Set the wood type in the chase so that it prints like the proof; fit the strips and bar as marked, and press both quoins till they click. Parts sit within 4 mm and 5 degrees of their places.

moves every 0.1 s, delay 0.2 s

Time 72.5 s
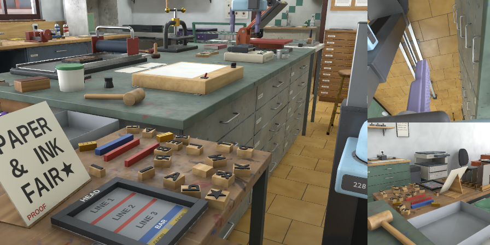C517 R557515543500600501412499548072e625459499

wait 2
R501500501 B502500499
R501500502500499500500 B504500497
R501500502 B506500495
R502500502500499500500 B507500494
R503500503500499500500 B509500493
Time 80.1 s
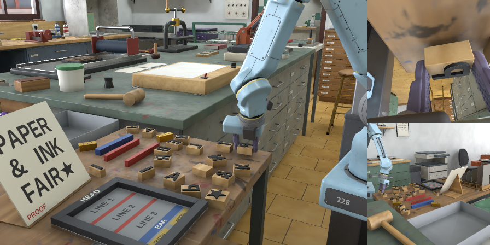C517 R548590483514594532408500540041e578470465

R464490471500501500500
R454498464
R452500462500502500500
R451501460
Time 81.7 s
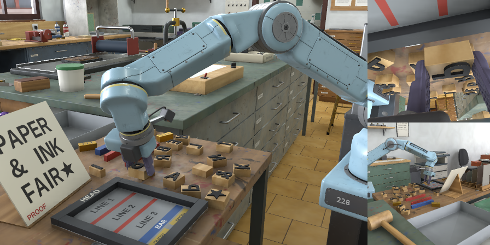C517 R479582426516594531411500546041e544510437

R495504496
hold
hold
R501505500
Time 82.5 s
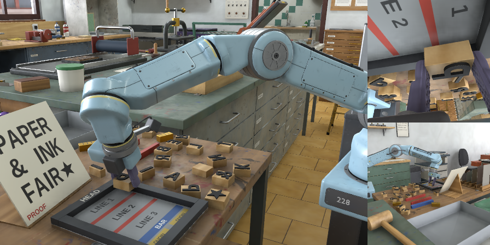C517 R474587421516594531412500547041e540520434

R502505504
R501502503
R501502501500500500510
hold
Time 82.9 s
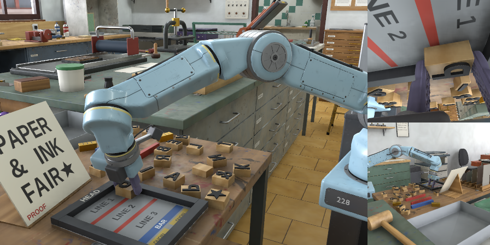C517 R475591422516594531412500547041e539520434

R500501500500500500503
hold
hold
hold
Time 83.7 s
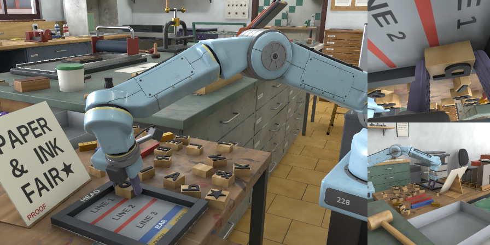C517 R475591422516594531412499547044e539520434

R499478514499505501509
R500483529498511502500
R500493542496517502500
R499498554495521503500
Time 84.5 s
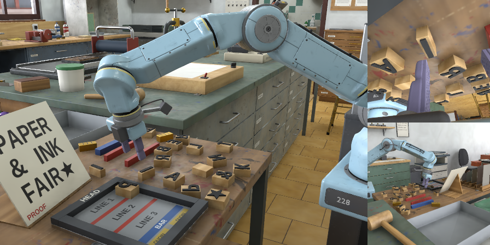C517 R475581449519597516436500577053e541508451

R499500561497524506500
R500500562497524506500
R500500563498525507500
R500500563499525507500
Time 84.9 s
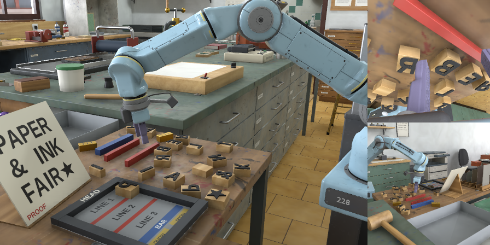C517 R474582476515599505467500594053e543504467

R499500563500525507500e505501535
R499500557500522506500
R500500549500519505500
R500503533501513504500
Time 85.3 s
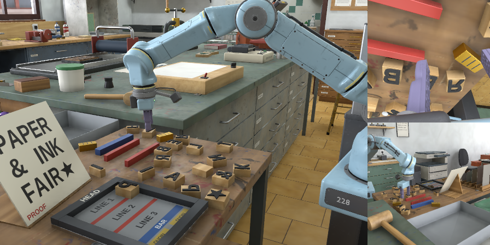C517 R474581503505600500504500600053e545503482

R500504520501508502500
R499503508
R500501503500501500500
hold
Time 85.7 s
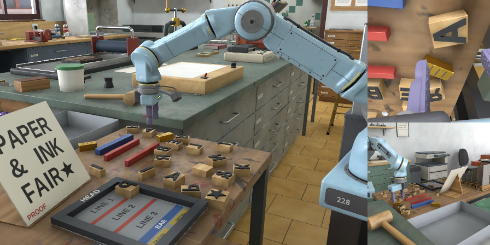C517 R474582516500600500521500598053e546505490

hold
R497503501500500500497
R494507502
R492515502500499500500
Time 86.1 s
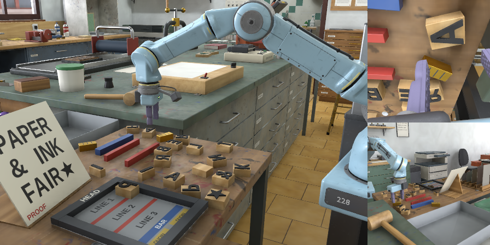C517 R473583516500600500522500598053e546505490

R492519502
R495520501
R498517501
R501512501
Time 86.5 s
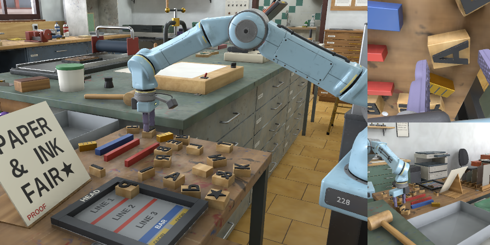C517 R470589517500600500521500598050e543510491

R501506502500500500486
R501502502
R500501501
hold
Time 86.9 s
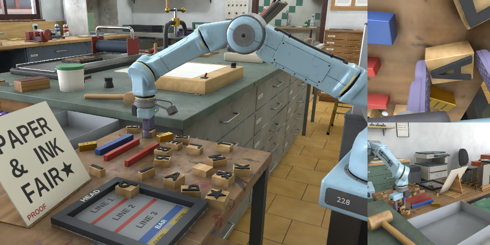C517 R470593518500600500521500598043e541513492

hold
R500501500500500500493
R500499500500500500504
R500494500
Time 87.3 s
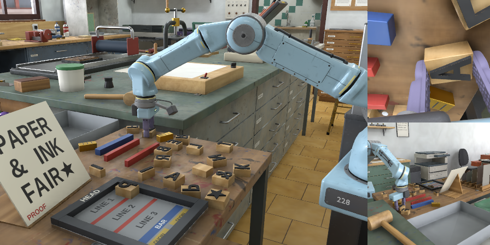C517 R470593518500600500521500598041e541513492

R499486498500501500500
R499477493500504500500
R498473484501508500500
R497481467501517500500
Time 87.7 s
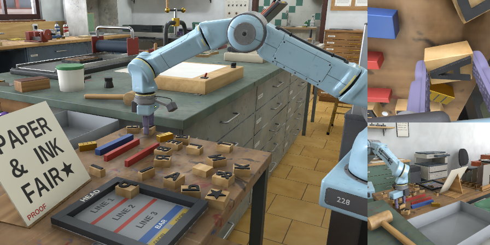C517 R470590517500600500522500598041e542512492

R494491450500526500500
R493498440500531500500
R493499437500534500500
R493500436500534500500
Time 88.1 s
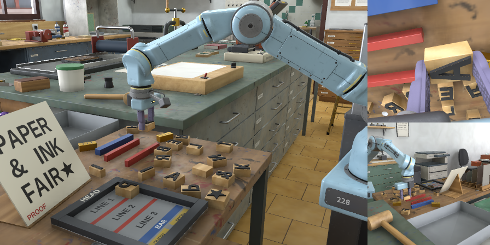C517 R469583501500600500550500587041e543506482

R493500436500535500500
R493500436500535499500
R493501436500534500500
R493501436500534500500
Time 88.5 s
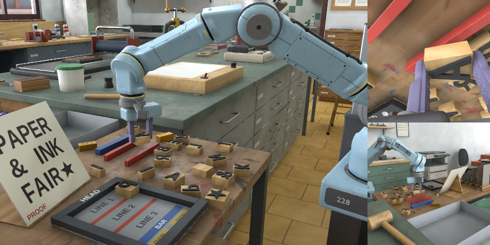C517 R466582473499600500586500551041e542505462

R493499436500535500500
R493500437500534500500
R493501436500534500500
R493501442501531500500
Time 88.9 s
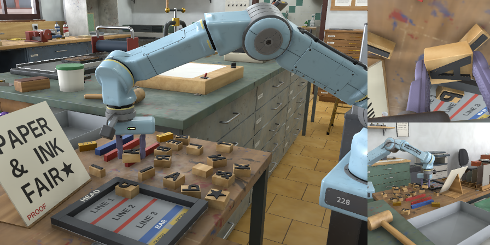C517 R463582445500600500600500501041e542510443

R494501450501527500500
R496504465500519501500
R498506480499511501500
R499505492499505500500
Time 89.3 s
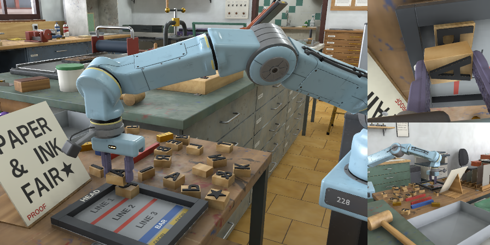C517 R461583421500600502591501459041e541520429

hold
hold
hold
hold
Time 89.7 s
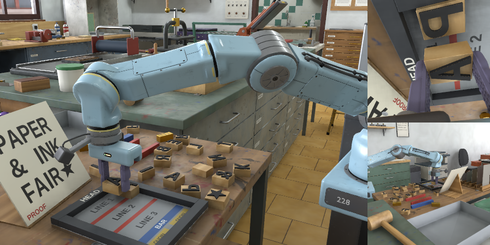C517 R461585418500600501588501453041e541523427

R500505499
R500511499
R500514499
R501514501
R502510502500500501500
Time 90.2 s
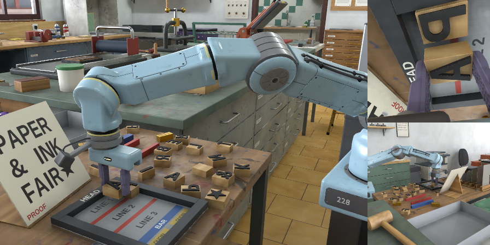C517 R461588418500600501588501453041e541524427

R502506503
hold
R500501501500500500510
R500501500
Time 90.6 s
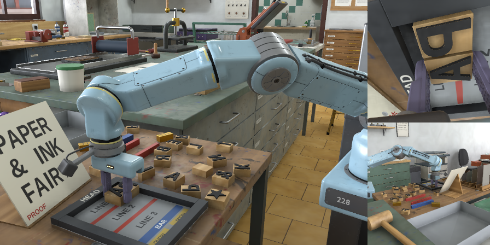C517 R461591418499600501588501453041e541524426

R500501500500500500505
hold
hold
hold
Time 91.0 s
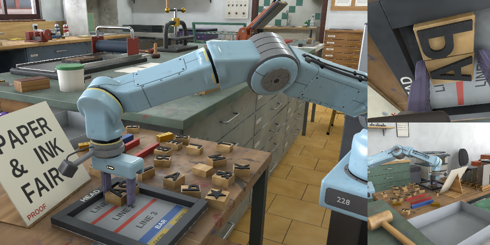C517 R461592418499600501588501453047e541524426

R500499500
R500494500
R500487501
R503480501500499500500
R508476501500496500507
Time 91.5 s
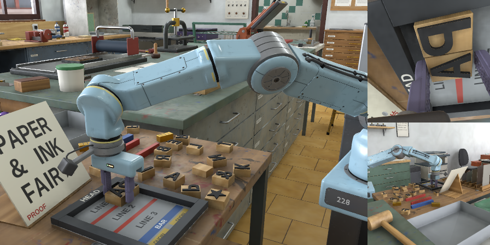C517 R461590418499600501588501453047e541524426

R521481501500491500500
R533491502500487499500
R542496502500484499500
R547498503500481499500e531456501
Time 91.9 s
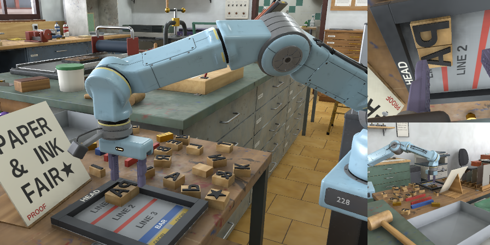C517 R468582419499600500592501462054e546515425

R548499503500481499500
R545500503500482500500
R537501503500485500500
R526502502500490499500
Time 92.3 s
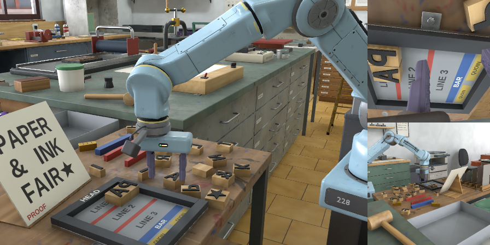C517 R487581421499600500599501488054e559496425

R513503501500495499500
R505502500
R501500500
hold
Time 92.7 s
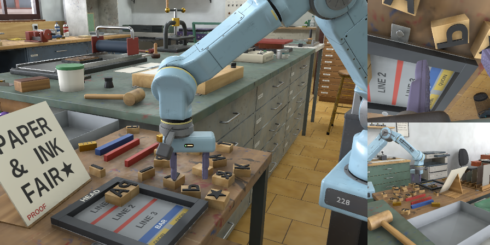C517 R497582422500600500600500501054e565488427

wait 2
R501503503500500500496
R502507505
R502515506
R502521506
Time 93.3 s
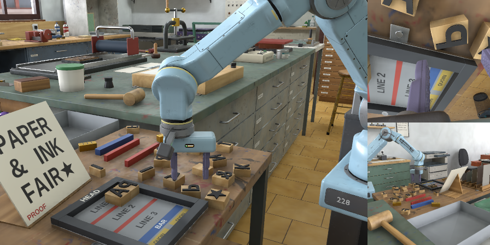C517 R497583422500600500600500501053e565488427

R502522504
R502518501500500500497
R502511500
R502506500500500500490
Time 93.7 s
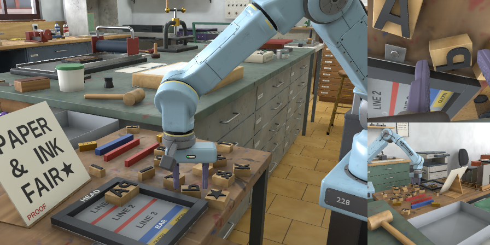C517 R498591424500600500600500501050e563491427

hold
R501501500
hold
R500500500500500500493
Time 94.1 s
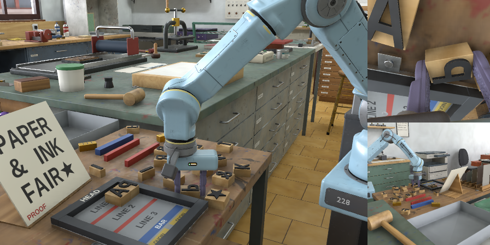C517 R498594424500600500600500501042e562492426

R500494500500500500504
R499486500500498500500
R495477497500488500500
R490474494500477500500
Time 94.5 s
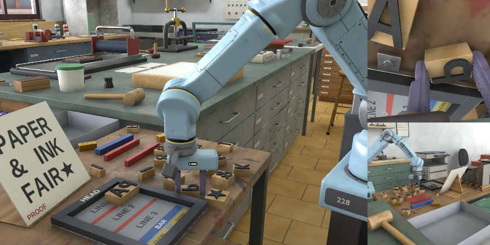C517 R498593424500600500600500501041e562492426

R484481491500463500500
R479491488500452499500
R477497487500448499500
R477499487499447500500
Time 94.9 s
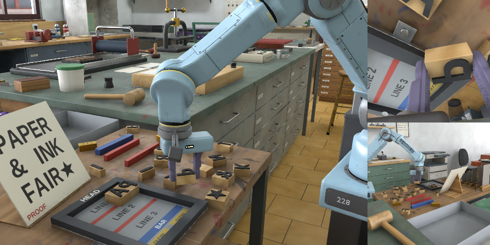C517 R495583422500600500594500534041e563489430

R477500487499446501500
R477501486500446501500
R477501486500446500500
R477500487500446500500
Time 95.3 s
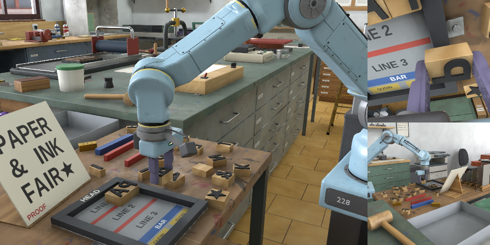C517 R485582416500600500542500591041e555495435

R478500488499448500500
R480500488499451501500
R481501488499454501500
R482503489500457500500
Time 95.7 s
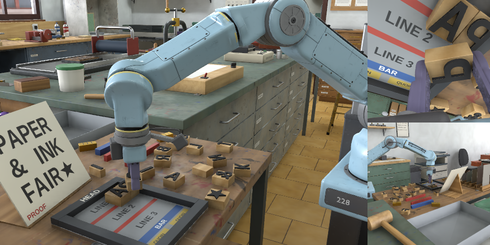C517 R475583411500600501464499593041e547505437

R486505492500467500500
R491506495499478501500
R495503498499489501500
hold
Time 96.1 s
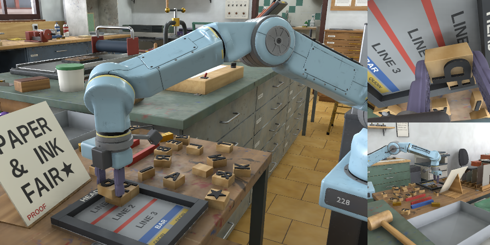C517 R467584406500600501417499555041e541515437

hold
hold
R500505501
R500511502
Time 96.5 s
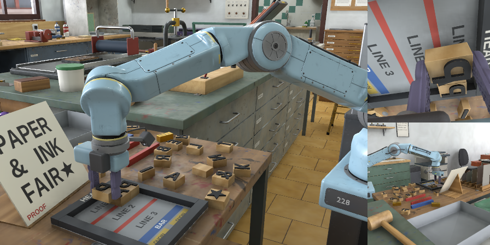C517 R466585406499600500412499547041e540517437

R500514502
R501513502
R502510503
R502506504
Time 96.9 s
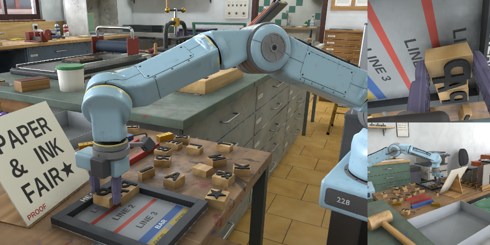C517 R466588406499600500412499547041e539518437

R501502503
R501501501500500500510
R500501500
hold
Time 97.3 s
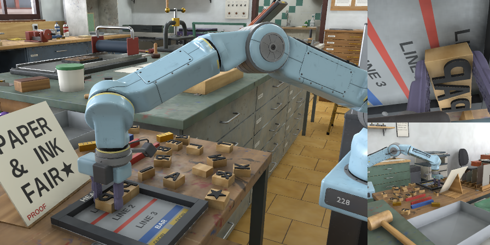C517 R467591407499600500412499547041e539518438

hold
hold
hold
hold
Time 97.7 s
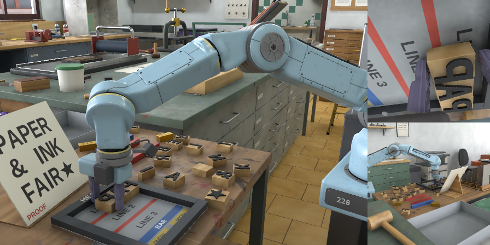C517 R467592407499600500412499547050e539518438

R499500500500499500494
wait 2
R500499500
R500494500
R501487501
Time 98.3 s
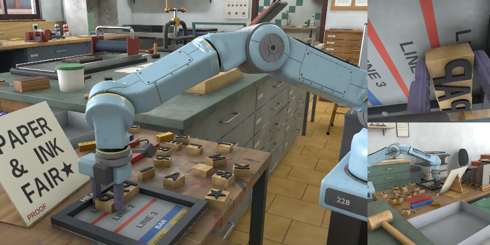C517 R467592407499600500412499547044e539518438

R502479504
R504476511500500500509
R510482525
R516491540500501500500
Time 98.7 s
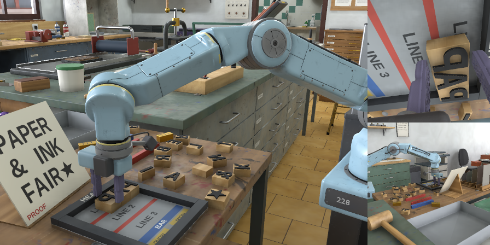C517 R467586408499600500412499547044e540515439

R520497552
R522499556
R523499557500500499500e515473538
R523499558500501499500
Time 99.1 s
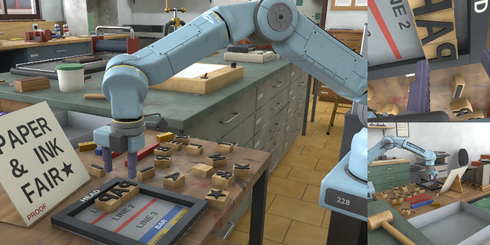C517 R473581424499600500412499548053e545502449

R523500558
R523500558
R522500558
R522499558500501500500
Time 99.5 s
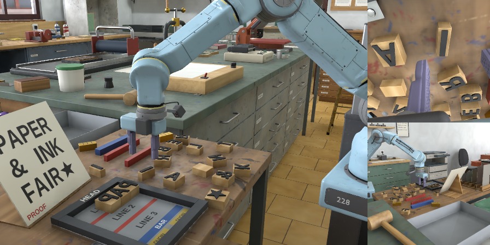C517 R483581449499600500412499548053e552491465

R523499558
R522500557
R520500552500501499500
R517500544
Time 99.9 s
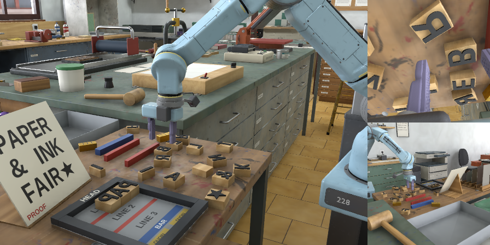C517 R492581474499600500413499549053e560484478

R512502531
R507504518
R503503508
hold
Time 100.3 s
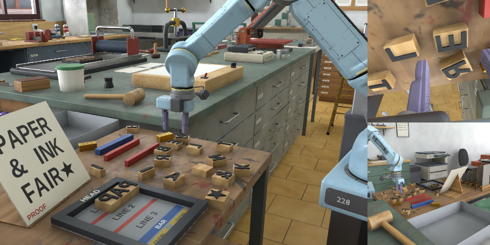C517 R500582493500600500413500550053e565482487

hold
hold
R498503498500500500497
R495507496
R494515494
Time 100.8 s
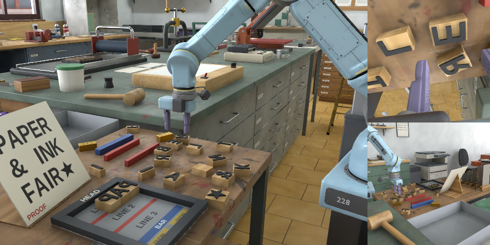C517 R500582495500600500413500550053e565483488

R494521494
R496521496
R498518498
R499511500
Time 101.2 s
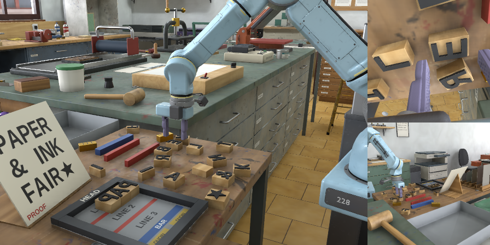C517 R498588493500600500413500549050e561486488

R498506501500500500486
R499502501
hold
R500500500
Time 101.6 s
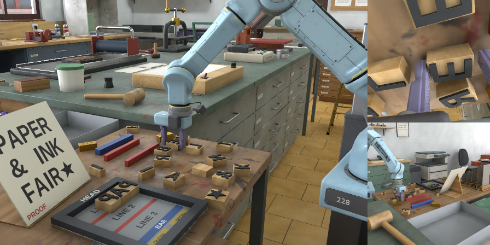C517 R497594493500600500413500549050e558489488

hold
R500500500500500500493
R500499500500500500504
R500493500
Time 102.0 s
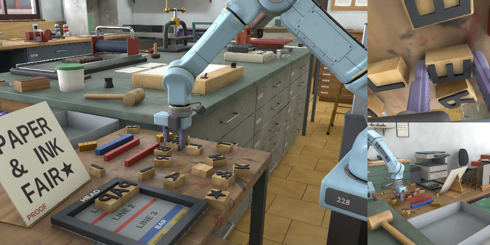C517 R497594493500600500413500549041e558489488

R499485499
R498477494
R495474485
R488480469
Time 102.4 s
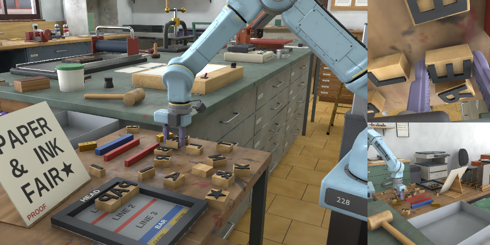C517 R497591493500600500413500550041e559488488

R482491454
R479498445500499500500
R478500441
R477500440
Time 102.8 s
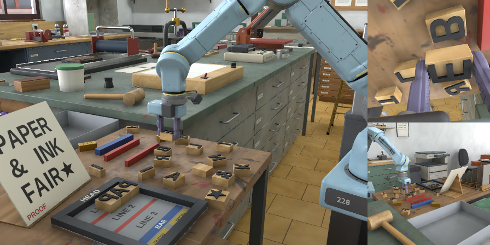C517 R492583481500600500413500549041e559486481

R477501440e482516471
R477500440501499500500e483519470
R477500441
R477501439
